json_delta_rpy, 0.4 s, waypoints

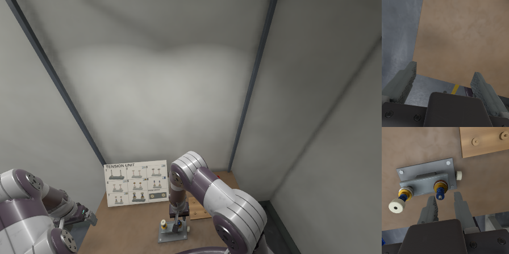R 331 -30 163, 0 -1 -100, -13 -99 1, 30. L 380 430 237, 0 0 -100, 0 -100 0, 94. Base. Camera 28 -17 962, 81 -19 -56, -23 -97 0

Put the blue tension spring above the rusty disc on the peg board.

{"right": {"position": {"x": -4.0, "y": 8.4, "z": -4.5}, "rotation": {"roll": 0.4, "pitch": 0.3, "yaw": 0.1}}, "left": {"position": {"x": 0.6, "y": -0.8, "z": 0.1}}, "base": {"forward": -0.1, "left": 0.0, "turn_left": 0.0}}
